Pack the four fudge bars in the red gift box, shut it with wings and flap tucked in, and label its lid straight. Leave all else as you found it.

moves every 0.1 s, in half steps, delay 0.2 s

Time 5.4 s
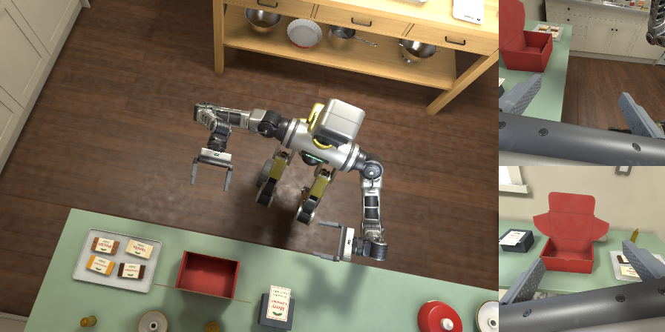C568 R488784338485522404405470508110e476825436 L587811301407528523527509596110e662857319

hold
R500496500 L500496500
R500484500e500484500 L500484500e500484500
R500468500e500468500 L500468500e500468502
R500456500e500456500 L500456500e500456500
R500448500e499444502 L500448500e499452494
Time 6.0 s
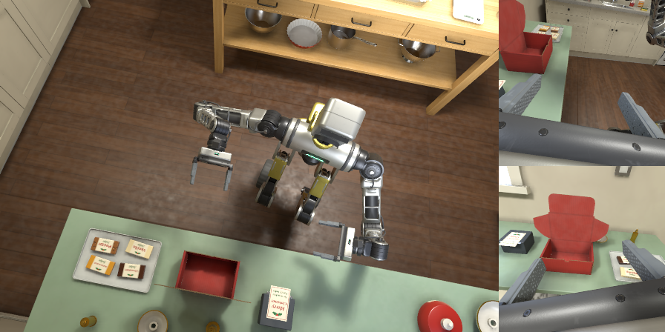C568 R488781338485522404405470508110e476823437 L587808301407528523527509596110e662855318

R500450500e499446502 L500450500e499454494
R500458500e500458500 L500458500e500458498
R500460500e500462500 L500460500e500460500
R500460500e500460500 L500460500e500460502
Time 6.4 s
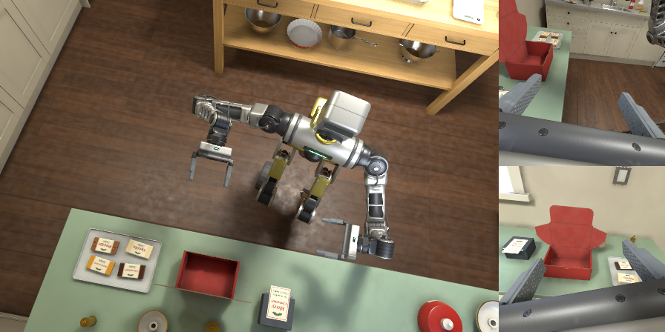C568 R488770338485522404405470508110e476809437 L587796301407528523527509596110e662843317

R500460500e500462500 L500462500e500460502
R500462500e500464498 L500462500e500462502
R500468500e501472498 L500468500e501466504
R500482500e503486495 L500480500e502476508
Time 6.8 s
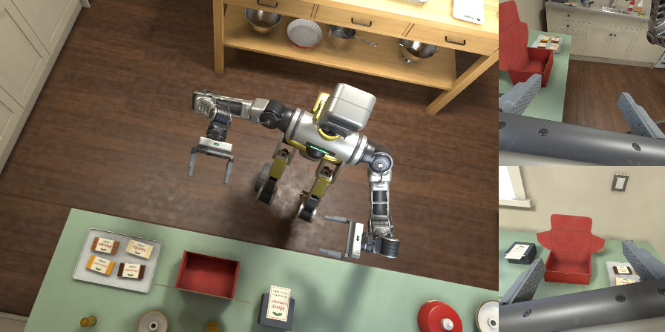C568 R488762338485522404405470508110e476803437 L587789301407528523527509596110e662836318

hold
hold
L500500500
hold
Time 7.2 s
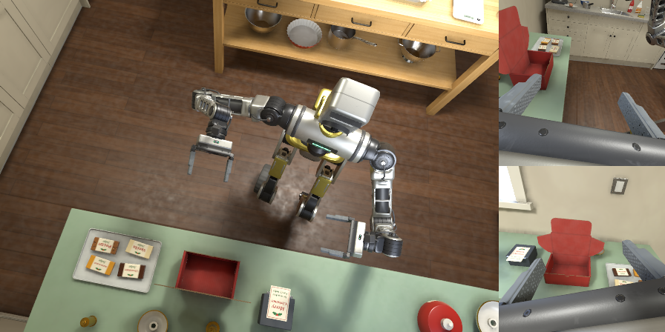C568 R488759338485522404405470508110e476799436 L587785301407528523527509596110e662831319

R500498500
B500500498
B500500493
B500500486
B500500479
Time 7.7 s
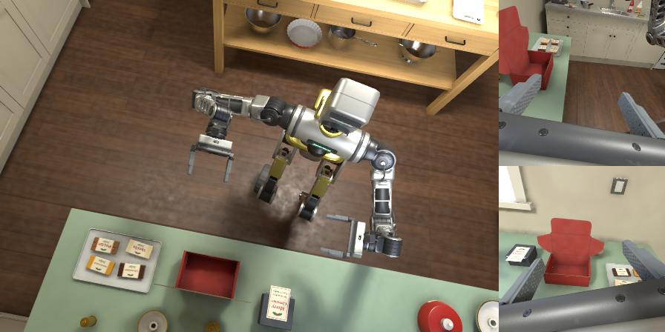C568 R488758339485522404405470508110e476799437 L587785301407528523527509596110e662831319

B500500472
R500500502 L498500500 B500500464
R499500502 B500500458
B500500452
